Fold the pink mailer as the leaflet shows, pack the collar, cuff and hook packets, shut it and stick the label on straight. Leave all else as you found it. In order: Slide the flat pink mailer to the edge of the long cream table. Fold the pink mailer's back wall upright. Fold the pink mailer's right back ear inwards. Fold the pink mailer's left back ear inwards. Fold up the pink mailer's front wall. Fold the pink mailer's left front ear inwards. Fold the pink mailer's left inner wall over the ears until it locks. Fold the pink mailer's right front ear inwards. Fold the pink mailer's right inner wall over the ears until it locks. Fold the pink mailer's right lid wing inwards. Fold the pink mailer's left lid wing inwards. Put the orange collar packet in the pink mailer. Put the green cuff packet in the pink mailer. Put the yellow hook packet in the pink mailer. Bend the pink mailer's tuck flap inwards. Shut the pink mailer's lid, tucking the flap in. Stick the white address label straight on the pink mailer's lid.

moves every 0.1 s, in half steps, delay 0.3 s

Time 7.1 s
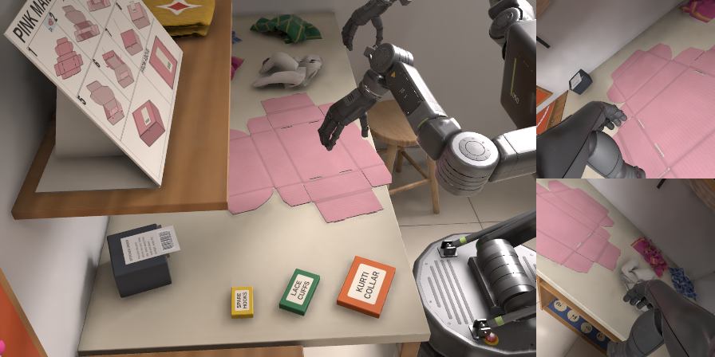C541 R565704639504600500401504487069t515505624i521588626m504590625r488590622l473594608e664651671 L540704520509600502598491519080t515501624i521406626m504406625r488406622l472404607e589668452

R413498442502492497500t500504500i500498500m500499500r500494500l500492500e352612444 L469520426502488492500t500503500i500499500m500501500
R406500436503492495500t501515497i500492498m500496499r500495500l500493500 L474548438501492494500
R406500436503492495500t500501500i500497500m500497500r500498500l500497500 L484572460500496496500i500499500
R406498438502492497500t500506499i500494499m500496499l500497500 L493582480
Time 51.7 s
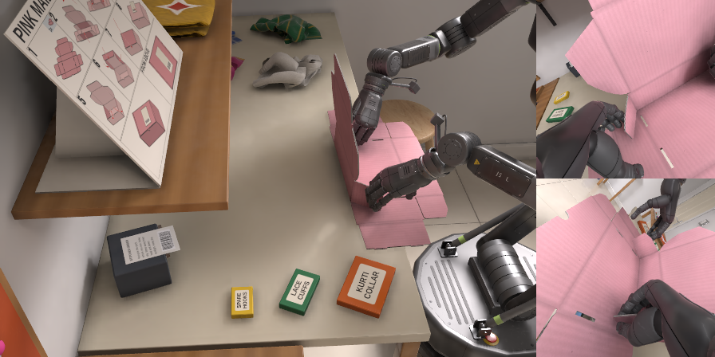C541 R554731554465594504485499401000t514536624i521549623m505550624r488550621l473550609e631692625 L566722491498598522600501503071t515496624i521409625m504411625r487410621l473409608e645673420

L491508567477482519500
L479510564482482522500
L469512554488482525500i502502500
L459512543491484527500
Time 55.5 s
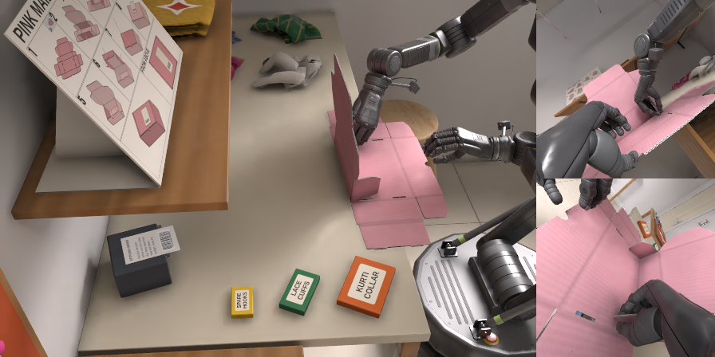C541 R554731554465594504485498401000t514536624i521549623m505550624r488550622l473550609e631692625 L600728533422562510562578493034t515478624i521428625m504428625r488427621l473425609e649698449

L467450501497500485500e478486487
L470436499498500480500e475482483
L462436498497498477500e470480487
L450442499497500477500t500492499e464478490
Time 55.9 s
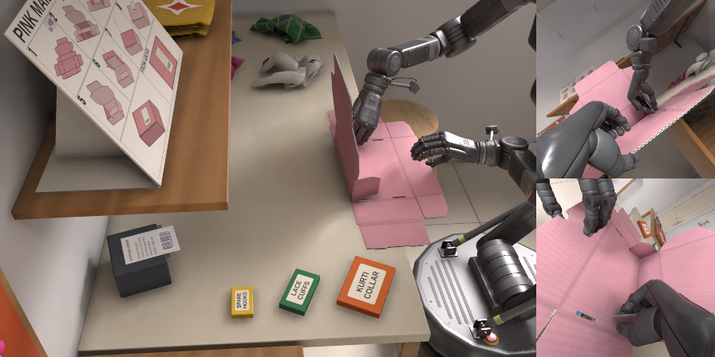C541 R554731554465594504485498401000t514536624i521549623m505550624r488550622l473550609e631692625 L593730535424564510564577491037t515480625i521428626m504429625r488427621l473425609e646698452

L439452497497500477500t500490499e459474495
L432466497497500477500t500488498e457474498
L426478496496500479500t500486498e458472501
L421494496498500480500t500486498e459474504
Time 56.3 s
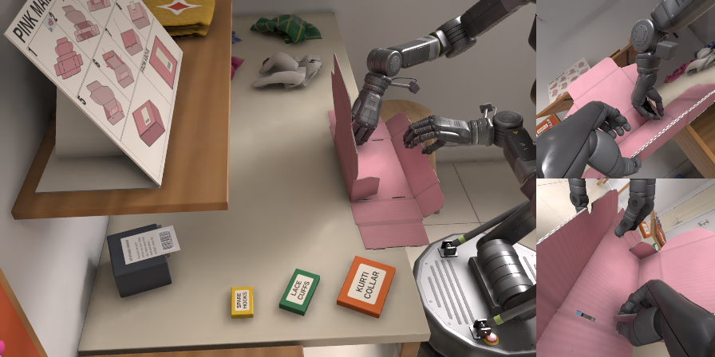C541 R554731554465593504485498401000t514536624i521549623m505550624r488550622l473550609e631692625 L587719535435575509575566490043t515486625i521428626m504429625r488427621l473425609e641694449

L425502493498498483500t501486498e463476504
L448502493498498487500t501486498
L482494492t501487498
L525474480499500497500
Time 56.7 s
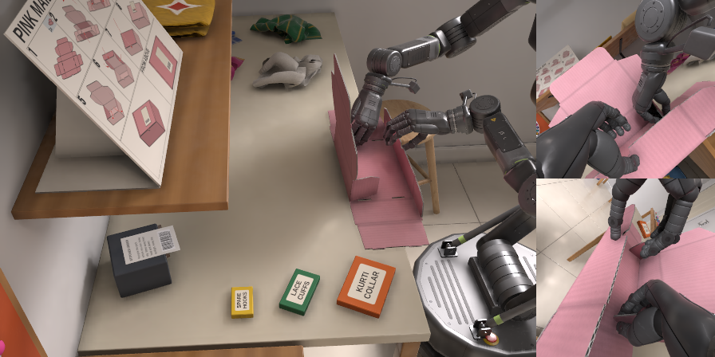C541 R554731554465593504485498401000t514537624i521549623m505550624r488550622l473550609e631692625 L574716534447584507584554489038t514482624i521428626m504429625r488427621l473425609e633689449

L561456466t500494499
L579458449504500500500t500498500e538492443
L577476436507498500500t499508501i500499500m500498500r500499500l500499500e550488430
L570504420513496498500t499515502i500493500m500493500r500493500l500493500e569480413
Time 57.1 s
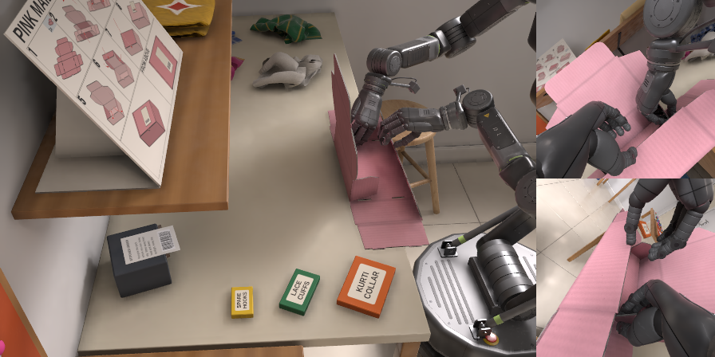C541 R554731554465594504485498401000t514537624i521549623m505550624r488550622l473550609e631692625 L574713531450587507586550488026t516470623i521428626m504429625r488427621l473425609e630687448

L562524409517496498500t499515501i500492500m500492500e588470401
L556538403519496499500e594454398
L554542400519496499500t500505500e596440403
L554540400520496498500e593428413
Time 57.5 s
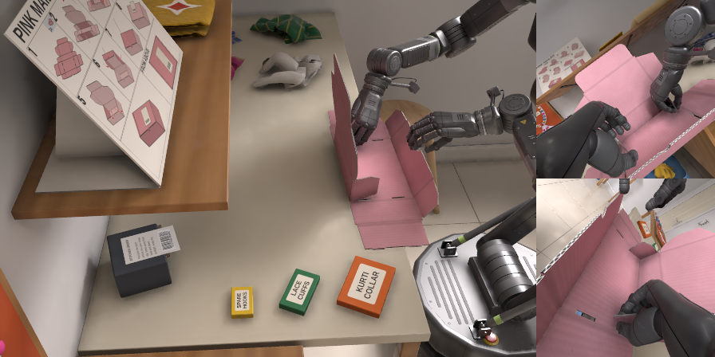C541 R554731554465594504485498401000t514537624i521549623m505550624r488550622l473550609e631692625 L589709518450586512586551493039t515479624i521425626m504425625r487424621l473422609e640684434

L554540404520496498500e586424425
L543532423515498497500
L531524444510498499500
L513514470
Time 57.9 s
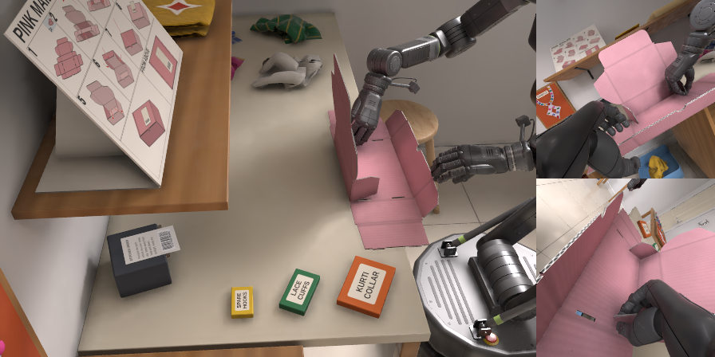C541 R554731554465593504485498401000t514536624i521549623m505550624r488550622l473550609e631692625 L601717498450584522586551502050t515486624i521420626m504420625r487421621l473419609e659673415

L503506490503500499500
hold
hold
hold
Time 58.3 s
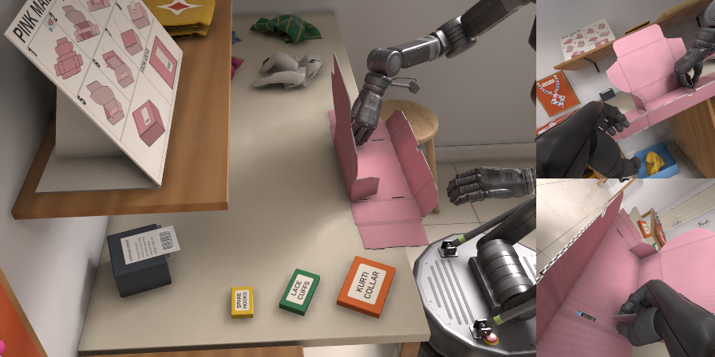C541 R554731554465593504485498401000t514536624i521549623m505550624r488550622l473550609e631692625 L607721489450582527586550506051t515486624i521420626m504420625r487421621l473419609e669663407

hold
hold
L495498504
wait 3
L496514500
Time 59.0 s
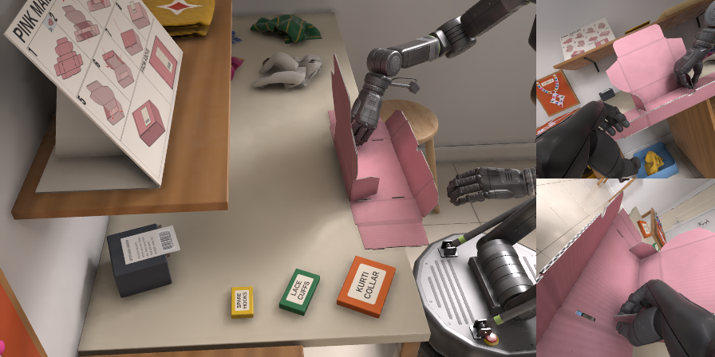C541 R554731554465594504485498401000t514536624i521549623m505550624r488550622l473550609e631692625 L607721489450582527586550506051t515486624i521420626m504420625r487421621l473419609e669663407

L494530499
L492546498
L487550499
L473532498499500495500
L458506496497500489500
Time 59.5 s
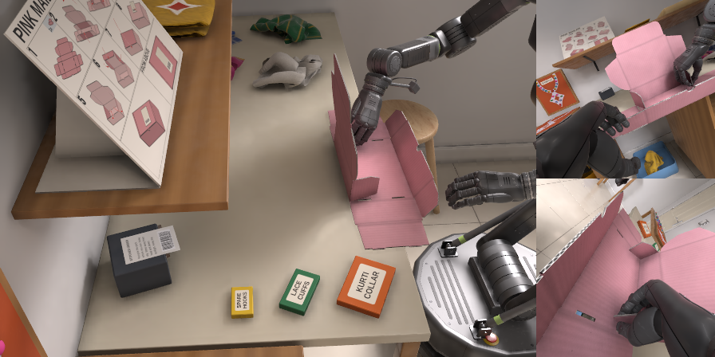C541 R554731554465594504485498401000t514536624i521549623m505550624r488550622l473550609e631692625 L607725488450582527586550506051t515486624i521420626m504420625r487421621l473419609e669664408

L446482497496498486500
L441472498496498484500e463480497
L439468506493496480500
L440466516492496474500
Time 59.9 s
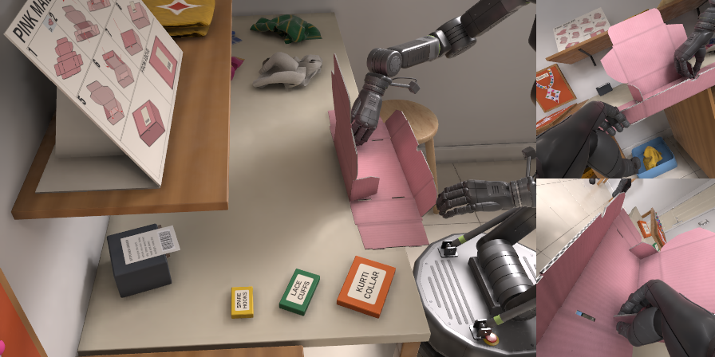C541 R554731554465594504485498401000t514536624i521549623m505550624r488550622l473550609e631692625 L601730488454585527588546506050t515486624i521420626m504421625r487421621l473419609e667666409

L446468529491496472500
L452468539488496470500
L462474550484496468500
L469480556482496467500
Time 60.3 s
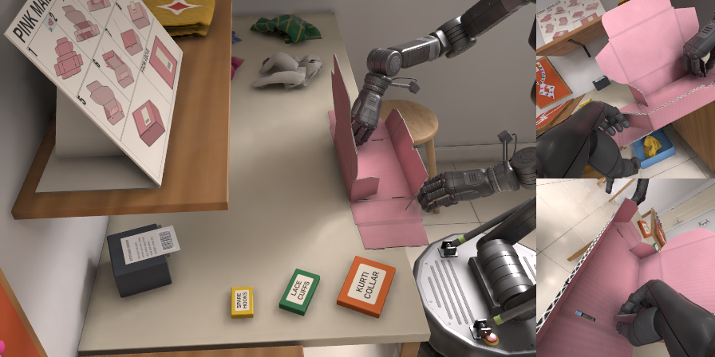C541 R554731554465594504485499401000t514536624i521549623m505550624r488550622l473550609e631692625 L591724489466592522594533507050t515486624i521421626m504420625r487421621l473419609e658664409

L477488556481498468500e406512561
L480496551482498471500t500496500i500503500m500503500r500503500l500502500
L480504542485500478500t500491500i500509500m500508500r500508500l500508500
L479512532491500483500t500495500i500513500m500512500r500512500l500512500
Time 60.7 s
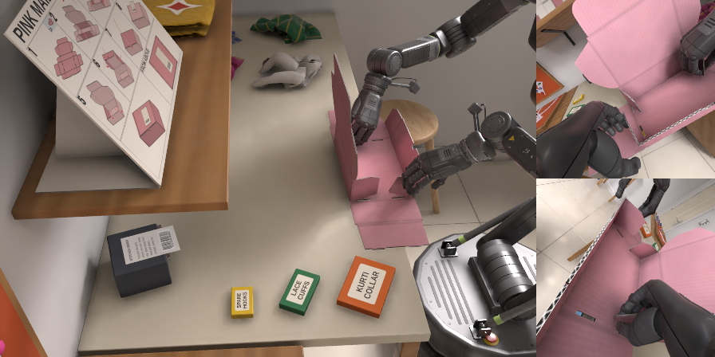C541 R554731554465594504485498401000t514536624i521549623m505550624r488550622l473550609e631692625 L584719498486598511599513507050t515486624i521421626m504420625r487421621l473419609e642666417

L477514524495500488500t501500500i500513500m500512500r500512500l500511500
L478512522496500491500i500505500m500512500r500512500l500511500
L482510519495500493500t501497500m500499500r500505500l500505500
L489508515t501490499i500500499m500497499l500503500
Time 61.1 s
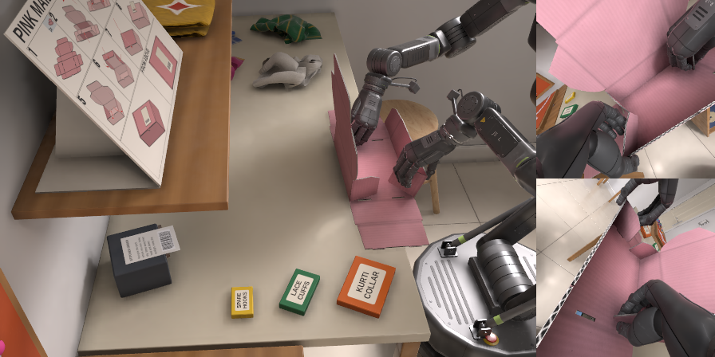C541 R554731554465594504485498401000t514536624i521549623m505550624r488550622l473550609e631692625 L582720505500600503600499507037t514482625i521430626m504430625r487430621l473428609e628668428

L494504510499500497500t502484498i500503499m500497499
L498502508i500505498
L497500505t502487498i500507499m500503500r500501500
L497500505i500507499m500503500r500503500l500503500
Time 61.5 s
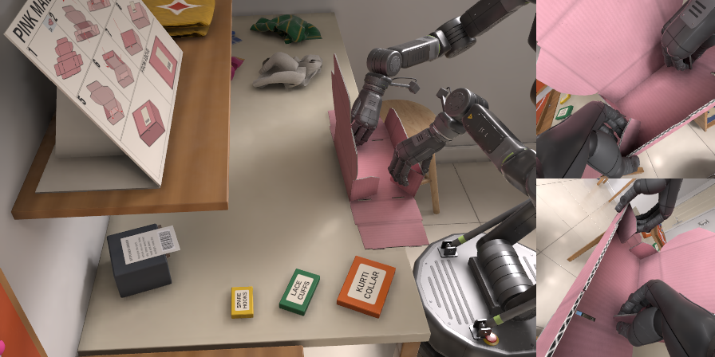C541 R554731554465594504485498401000t514537624i521549623m505550624r488550622l473550609e631692625 L579722508505600500600495507034t514482624i521433625m504433625r487437621l472435609e624669433

L499500506i500506499m500503500
L499500506t502491499i500505499m500503500r500504500l500504500
L499500506i500504499m500503500r500503500l500503500
L499500506t502491499i500504500m500503500r500503500l500503500
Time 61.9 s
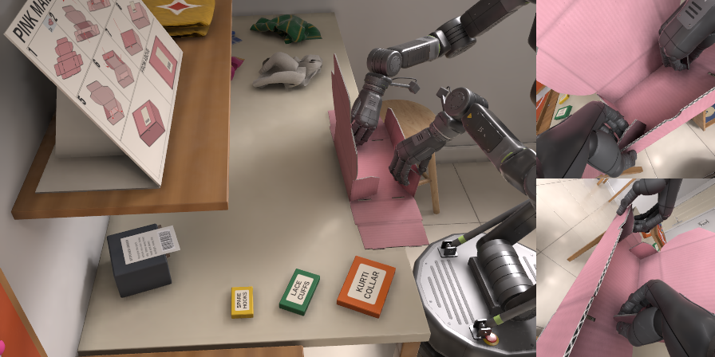C541 R554731554465593504485498401000t514536624i521549623m505550624r488550622l473550609e631692625 L580722509505600500600495507022t513474623i521439625m504435624r487438621l472437609e624670434

Lt503491498i500504499m500503499r500503500l500503500
L498500503t503491498i500505499m500503500r500503500l500503500
L498500503t503491498i500505499m500503500r500503500l500503500
hold
